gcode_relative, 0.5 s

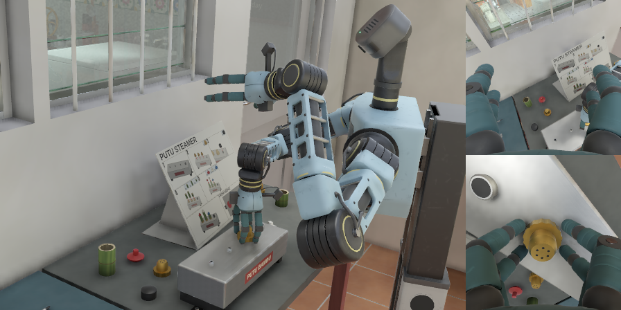R 357 46 118, 0 0 -100, -46 89 0, 41, tips 19 -28 131, 19 29 131, -19 29 131, -19 -29 131. L 382 197 535, 73 -60 -33, -68 -71 -20, 112, tips 19 66 131, 19 -66 131, -19 -66 131, -19 66 131. Base. Camera 120 1395 826, 20 -92 -33, -97 -23 7

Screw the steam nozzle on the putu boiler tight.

T1 G91 G1 X0.0 Y0.0 Z0.1 A0.2 B0.1 C58.2 S43.2
T1 M100 (thumb) -0.9 1.1 -0.2
